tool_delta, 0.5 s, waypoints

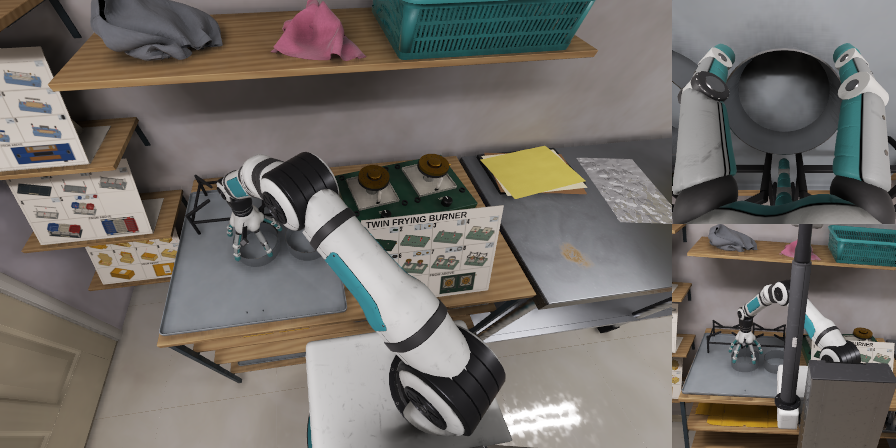R -280 824 547, 0 100 0, -69 0 72, 158, tips 0 -90 147, 86 -28 147, 53 73 147, -53 73 147, -86 -28 147. Base. Camera 896, 0 81 59, 100 0 0

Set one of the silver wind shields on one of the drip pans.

R500500518500500500495t500505500i495502500m497496500r503496500l505501500
